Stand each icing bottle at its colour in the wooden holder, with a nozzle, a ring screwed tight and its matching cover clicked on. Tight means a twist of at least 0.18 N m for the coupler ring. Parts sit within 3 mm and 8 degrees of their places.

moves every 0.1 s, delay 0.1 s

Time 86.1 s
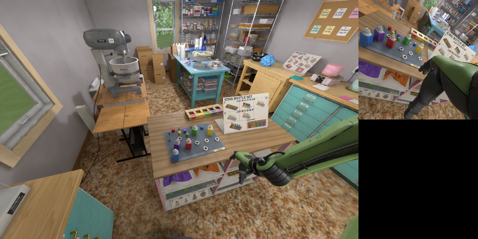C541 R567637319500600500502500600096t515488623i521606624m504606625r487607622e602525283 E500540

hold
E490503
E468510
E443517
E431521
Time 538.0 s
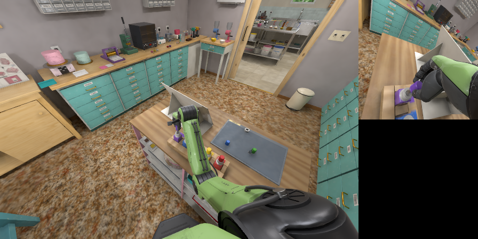C546 R497634365500600500471500596016t514531624i524561625m505562625r489543556e525627286 E483546

R500512499
R500508500
hold
hold
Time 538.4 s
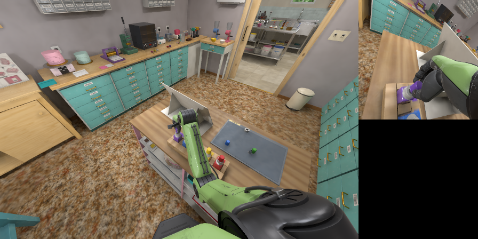C546 R497639365500600500471500596016t514531624i524561625m505562625r489543556e525628283 E483546

hold
R500501499
R500503500
R500504500
R500505500
R500506500
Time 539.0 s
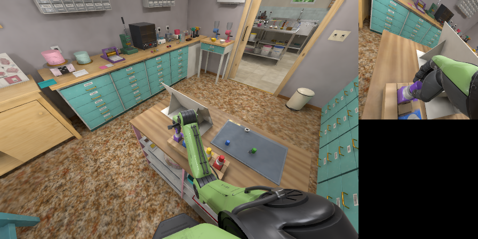C546 R497640365500600500471500596016t514531624i524561625m505562625r489543556e525629283 E483546

R500506500
R500505500
R500505500
R500507500
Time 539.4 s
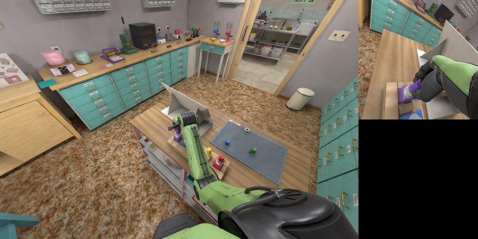C546 R497642365500600500471500596016t514531624i524561625m505562625r489543556e526629282 E483546

R500509500
R500510500
hold
hold
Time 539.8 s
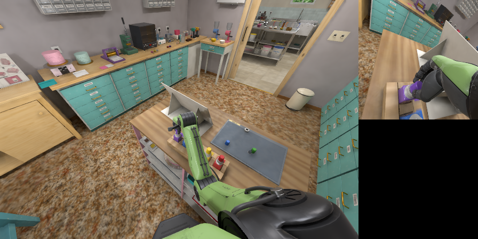C546 R497642366500600501471499596016t514530624i524561625m505562625r489543556e526629282 E483546

R500508500t501510497i499495498m501495498
R500507500t500501500i500500501m500499500
R500506500t500499500i500502500m500502500
R500503500t500498500i500503500m499503500
R500491499t500497500i500503499m500504500
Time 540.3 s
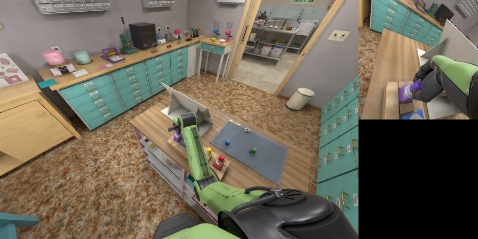C546 R497643365500600500471500596020t513528624i524562626m505563625r489543556e526629281 E483546

R499478498t501492500i500509500m500508500r500499502
R494471491500497500500t501494500i500509500r500499505
R488473483500493500500i500506500m501505500
R484485476500490500500t501499500r501499506
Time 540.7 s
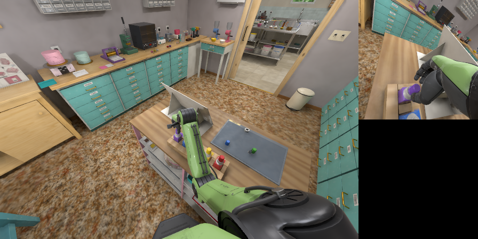C546 R496635362500600500468500595034t514522624i524571625m505571625r489542559e524628283 E483546

R483496474500489500500r501499505
R485502476499490500500r501499504
R488503481499492500500r500499503
R493502490
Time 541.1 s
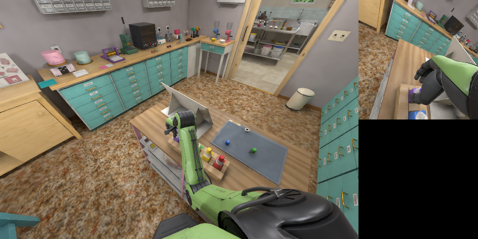C546 R489633353500600500454500589036t515521624i524572625m506572625r490540565e518629278 E483546

R497501497500498500500
hold
hold
hold
B500500496
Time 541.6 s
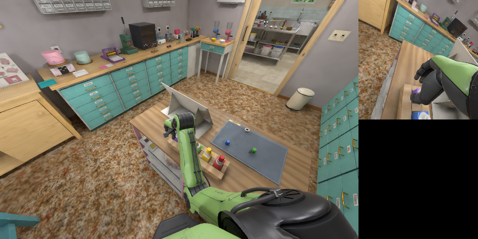C546 R488633351500600500452500588036t515521624i524572625m506572625r490540566e516630276 E483546

B500500487
B500500476
B500500467
B500500458
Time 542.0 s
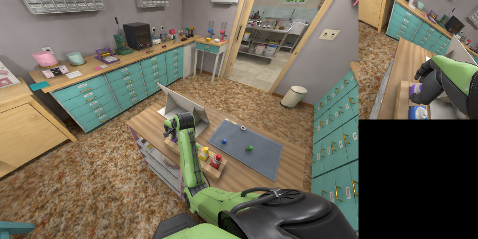C546 R488633351500600500452500588036t515521624i524572625m506572625r490540566e516630276 E483546

R501500499 B500500450
B500500442
B500500436
R501500500500501500500 B500500430
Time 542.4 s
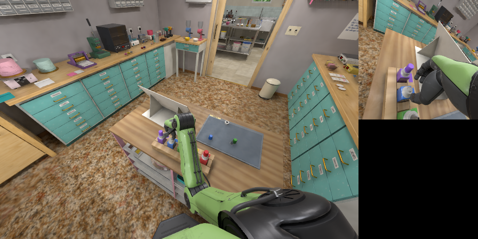C546 R488633351500600500452500588036t515521624i524572625m506572625r490540566e515630276 E483546

B500500425
B500500421
B500500419
B500500417
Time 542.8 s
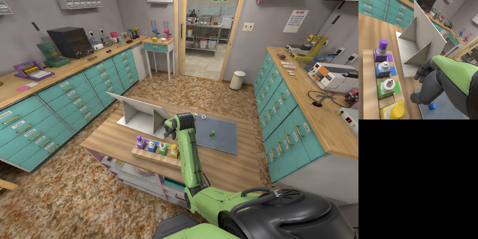C546 R488633351500600500452500588036t515521624i524572625m506572625r490540566e515630276 E483546

B500500417
B500500417
B500500419
B500500423
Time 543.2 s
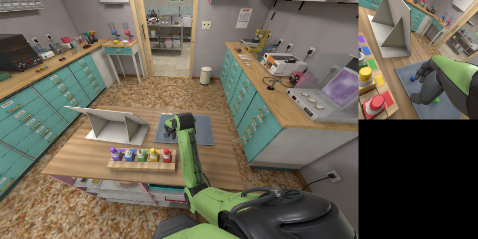C546 R488633351500600500452500588036t515521624i524572625m506572625r490540566e515630276 E483546

B500500427
B500500432
B500500439
B500500446
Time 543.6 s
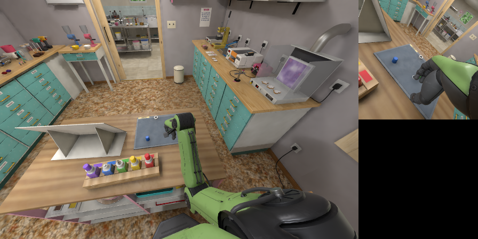C546 R488633351500600500452500588036t515521624i524572625m506572625r490540566e515630276 E483546

B500500454
R499500500 B500500462
B500500472
R499500500500500500500 B500500481
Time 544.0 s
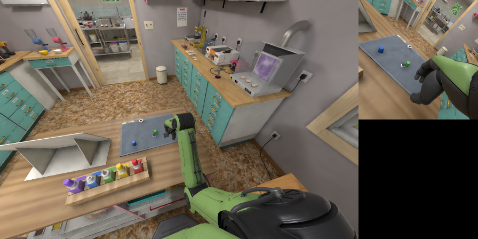C546 R488633351500600500452500588036t515521624i524572625m506572625r490540566e516630276 E483546

B500500491
R499500500
hold
hold
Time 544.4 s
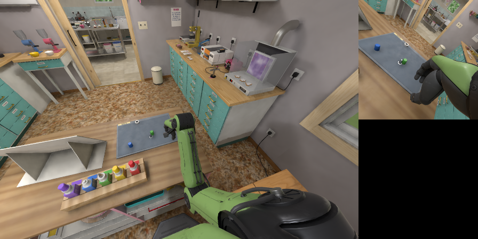C546 R488633351499600500452500588036t515521624i524572625m506572625r490540566e516630276 E483546

hold
R489505509500497500500
R477510519500494500500
R468515527500493500500
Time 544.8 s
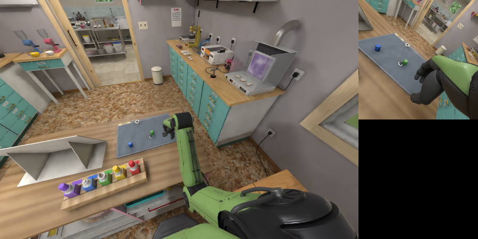C546 R485634353500600500450500586036t515521624i524572625m506572625r490540566e515629277 E483546

R464519531500493500500
R463522531500494500500
R463523530501495500500
R464525530501496501500
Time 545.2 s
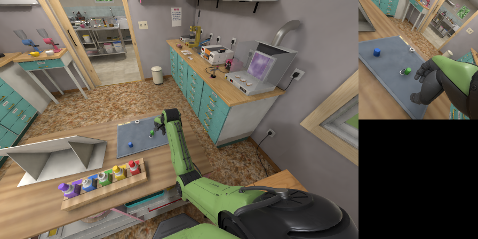C546 R471643366500600499442501581036t515521624i524572625m506572625r490540566e509623284 E483546

R465526529501497501500
R467526527
R471525524501499501500
R477521519
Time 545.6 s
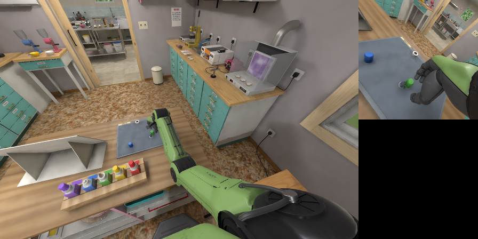C546 R457654378500600499439501579036t515521624i524572625m506572625r490540566e504615294 E483546

R482515514
R490508508
hold
R500500500500500500500
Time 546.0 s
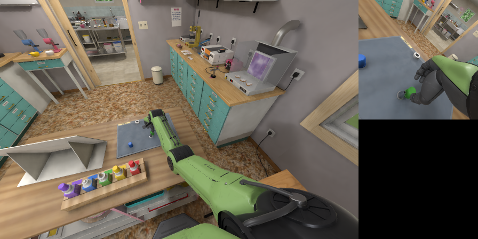C546 R451659383500600500439500579036t515521624i524572625m506572625r490540566e501606301 E483546

hold
hold
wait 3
R501500499
hold
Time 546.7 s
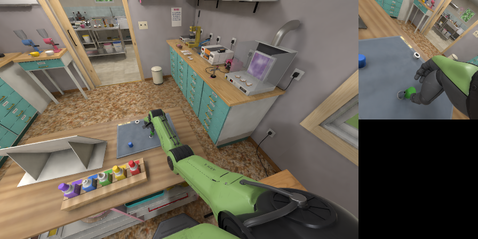C546 R450659384500600500439500579036t515521624i524572625m506572625r490540566e501606301 E483546

hold
hold
R501510499
R501520498
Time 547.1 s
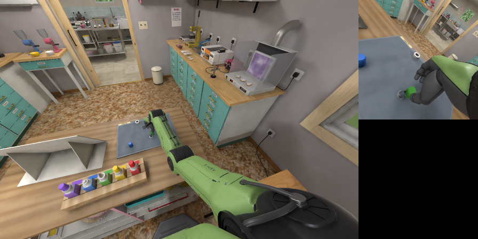C546 R451659383500600500439500579036t515521624i524572625m506572625r490540566e501607301 E483546

R501522499500501500500
R500516500
R500508500
hold
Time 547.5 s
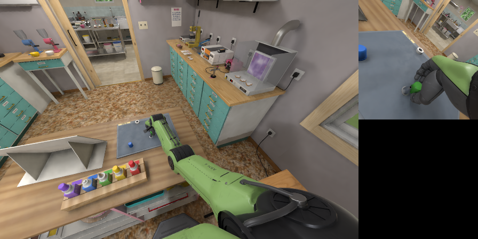C546 R451668383500600500439500580036t515521624i524572625m506572625r490540566e501606302 E483546

hold
R500500500t500504500i499496500m500497500
Rt500505500m500496500
Ri500496500
Rt500504500i500496500m500496500
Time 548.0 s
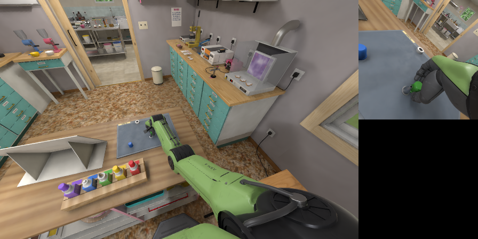C546 R451668383500600500439500580029t515525624i523569625m506569625r490540566e501606302 E483546

Rt500504500i500496500m500496500
Rt500504500i500496500m500496500
Rt500504500i500496500m500496500
Rt500501500i500496500m500496500
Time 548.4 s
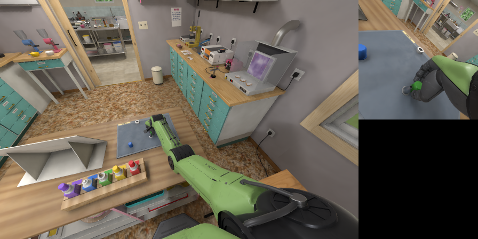C546 R451668383500600500439500580021t515529624i524564625m506565625r490540566e501606302 E483546

Rt500499500i500496500m500501500
Rt500501500i500499500m500499500
Rt501510498i499498499m500497499r500500499
Rt502518495i499495498m500493497r500500497
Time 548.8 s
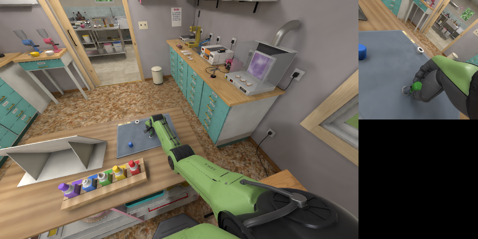C546 R451668383500600500439500580020t515528625i524562626m506564625r490540566e501606302 E483546

Rt501516495
Rt501514496i499493498m500492497r500500497
Rr500500497
Rr500500497
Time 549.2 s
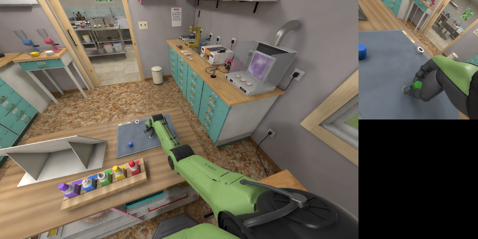C546 R451668383500600500439500580017t516531624i524562625m506564625r490540563e501606302 E483546

Rr500500497
R500498500
R500489500r500501497
R501479499500499500500
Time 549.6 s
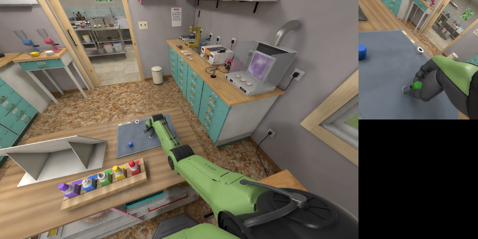C546 R451667383500600500439500580017t515531624i524562625m507564625r490540559e501606302 E483546

R506470496
R514467490r500501498
R525471483500501500500t501514496
R535478477500503500500t501516495i499492498m499491497r500501499
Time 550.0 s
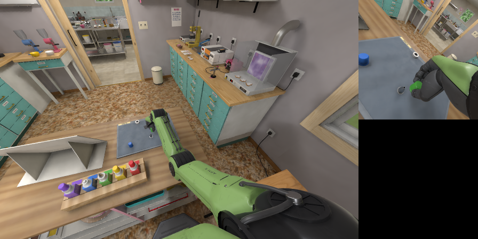C546 R455654380500600500439500579017t515531624i524562625m507564625r490541557e502611298 E483546

R540482474500505500500t501518494i499491497m499490496r500502499
R541483473500506500500t501519494
R541483474499507499500
R541483474499507499500
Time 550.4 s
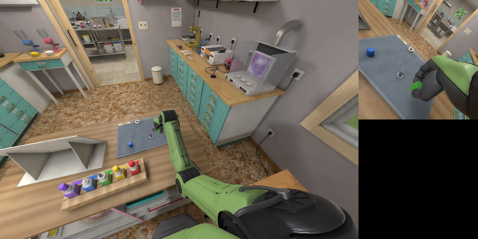C546 R471646369499600501445499583016t515531624i524561625m506563625r490543555e508622286 E483546

R541483474499509499500
R541483474499510500500
R541483475499511500500
R541483475499511499500
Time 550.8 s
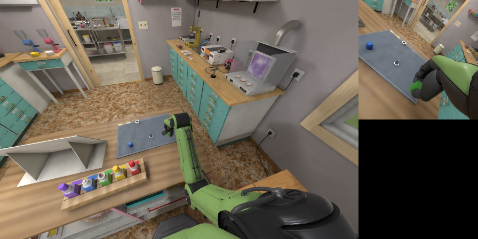C546 R488639357499600501456499590016t515531624i524561625m506563625r490544555e517629278 E483546

R538485476499511499500
R534486479500511499500
R528489483499510499500
R521492488499508500500
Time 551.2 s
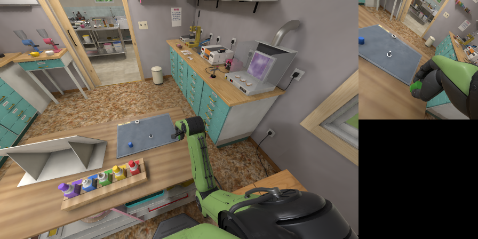C546 R503632347500600501471499596016t515531624i524561625m506563625r490544555e527633273 E483546

R511496494
hold
hold
hold
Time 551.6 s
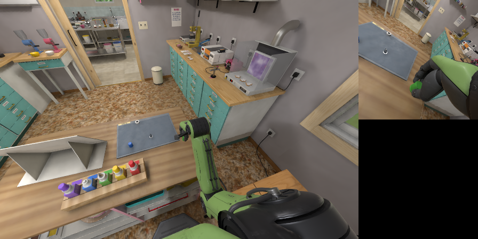C546 R507631345500600500476500597016t515531624i524561625m506563625r490544555e531633273 E483546

R501500500500500500500
B500500505
B500500514
B500500526
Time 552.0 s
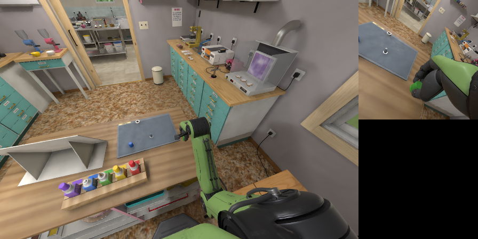C546 R507631345500600500476500597016t515531624i524561625m506563625r490544555e532633273 E483546

R498500500 B500500537
B500500547
B500500555
B500500562
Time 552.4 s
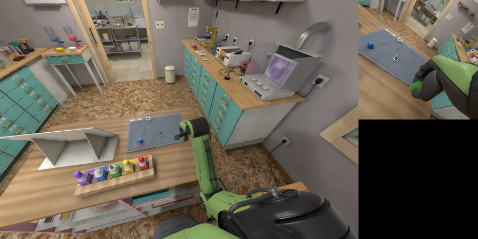C546 R506631345500600500476500597016t515531624i524561625m506563625r490544555e533633272 E483546

B500500569
R499499500 B500500575
B500500579
R499500500 B500500581
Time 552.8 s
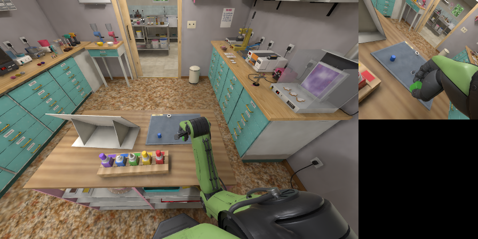C546 R506631345500600500476500597016t515531624i524561625m506563625r490544555e533633272 E483546

B500500582
B500500582
B500500580
B500500576
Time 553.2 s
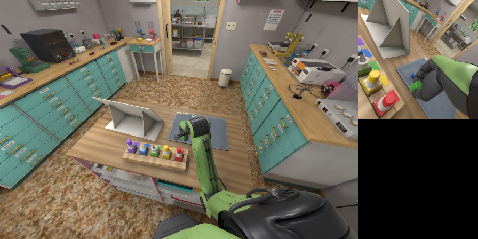C546 R506631345500600500476500597016t515531624i524561625m506563625r490544555e533633272 E483546

B500500571
B500500565
B500500558
B500500549
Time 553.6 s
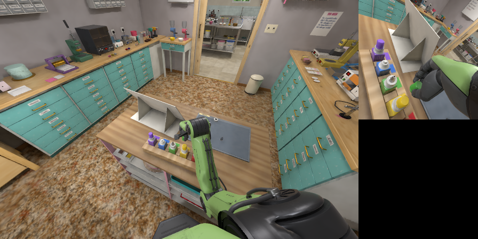C546 R506631345500600500476500597016t515531624i524561625m506563625r490544555e533633272 E483546

B500500539
B500500529
R501500500 B500500519
B500500509
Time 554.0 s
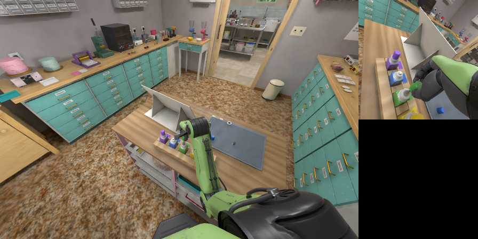C546 R506631345500600500476500597016t515531624i524561625m506563625r490544555e532633273 E483546

hold
hold
R502508498 B500500500
R503516497500501500500
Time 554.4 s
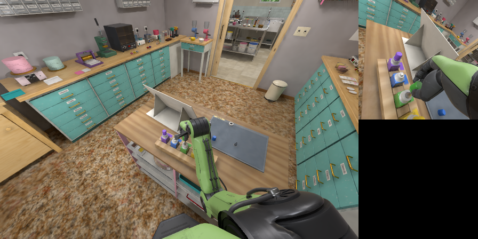C546 R507631345500600500476500597016t515531624i524561625m506563625r490544555e532633273 E483546

R503519498
R501516499
R500510500
hold
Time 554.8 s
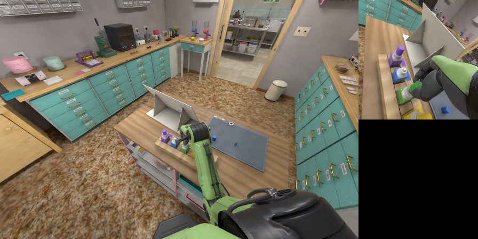C546 R508638344500600500477500597016t515531624i524561625m506563625r490544555e534635268 E483546

hold
hold
R500501499
R500503500
R500505500
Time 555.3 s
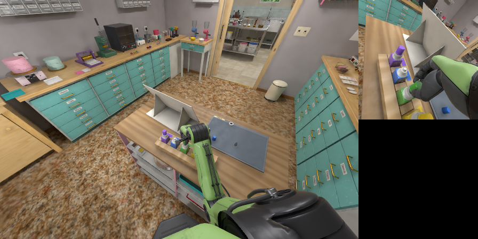C546 R508639344500600500477500597016t515531624i524561625m506563625r490544555e534635267 E483546

R500505500
R500505500
R500505500
R500506500
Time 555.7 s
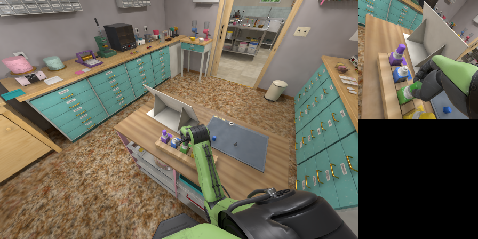C546 R508641344500600500477500597016t515531624i524561625m506563625r490544555e534635266 E483546

R500506500
R500507500
R500509500
R500510500
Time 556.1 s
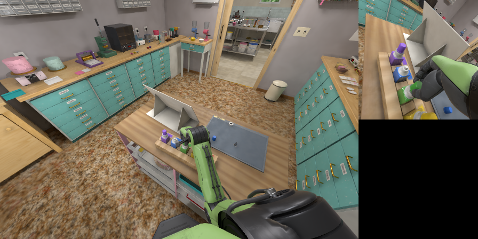C546 R508642345500600501477499597016t515531624i524560625m506563625r490544555e535636265 E483546

hold
R500500501
R500500501
hold
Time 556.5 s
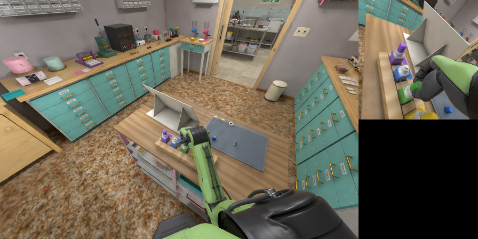C546 R508642345500600501477499597016t515531624i524560625m506563625r490544555e535636265 E483546

hold
hold
hold
R500501500t501512497i499495499m500494498
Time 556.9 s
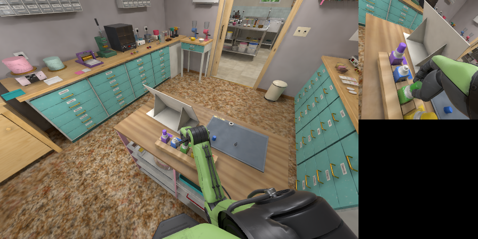C546 R508642345500600500477500597016t515531624i524560625m506563625r490544555e535636265 E483546

R500500500t500502500i500499500m500499500
Rt500499500i500501500m500501500
R500498500t500498500i500503500m500503500
R500489500t500497500i500504500m500504500
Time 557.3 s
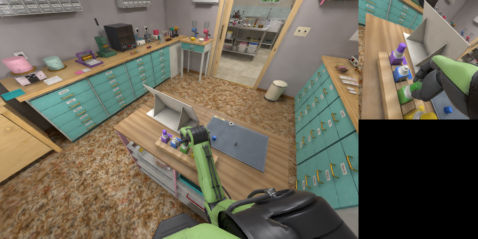C546 R508642344500600500477500597019t515529625i524561625m506564625r490544555e535636265 E483546

R500480500t500494500i500507500m500506500r500499502
R500477500t500493500i500508500m500506500r500499505
R500480500r500499505
R500488500i500504500r500499505
